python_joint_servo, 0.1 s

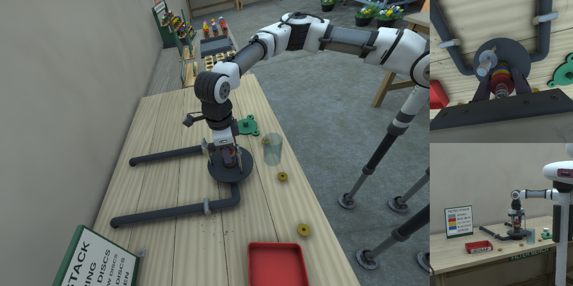R joints 30 100 -90 91 100 -90 48, 772 149 97, 0 1 -100, 22 -98 -1, 41. Torso joints 568. Base. Camera 673 526 534, 23 -68 -70, -97 -14 -19
arm.servo_j([0.528, 1.751, -1.566, 1.582, 1.752, -1.568, 0.836])
arm.gripper.move(0.041)
torso.move(0.568)
base.move(0.000, 0.000, 0.000)

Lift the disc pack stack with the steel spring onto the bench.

arm.servo_j([0.528, 1.757, -1.558, 1.580, 1.757, -1.575, 0.835])
arm.gripper.move(0.031)
